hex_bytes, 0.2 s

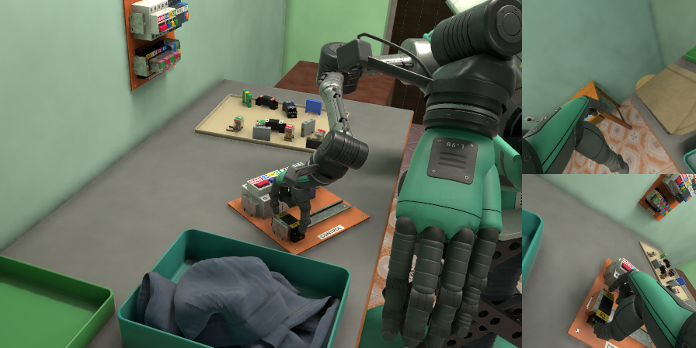R 82 583 831, 0 100 0, -63 0 78, 43, tips 15 7 124, 15 86 125, 6 44 74, -10 40 66, -22 39 59. L 142 302 339, 1 100 -1, 34 0 94, 96, tips 15 12 123, 21 -106 124, 4 -106 125, -13 -107 122, -28 -104 102. Base. Camera 628, 2 50 86, 100 -4 0

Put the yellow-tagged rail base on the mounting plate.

8037FD8058008008009BC8018188008007D9800800800800800800800800800800800800800800800800000800800800800800800800800800800800800800800800800800800
